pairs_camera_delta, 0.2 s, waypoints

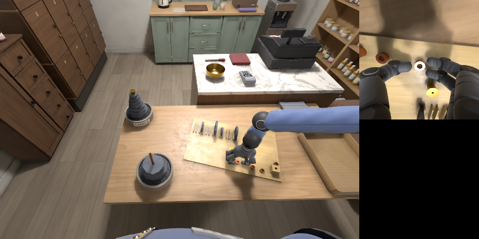R 344 253 969, 0 64 77, -98 -16 13, 30, tips 0 -27 159, 15 25 160, -15 26 160. Base. Head 0 50. Camera 1727, 0 -64 -77

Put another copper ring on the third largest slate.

position x=+0 y=+6 z=+8 grip=-1 thumb thumb_x=+0 thumb_y=+0 thumb_z=+0 index index_x=+0 index_y=+0 index_z=+0 middle middle_x=+0 middle_y=+1 middle_z=+0 | base forward=+0 left=+0 turn_left=+0.0 | head pan=+0.3 tilt=+0.0
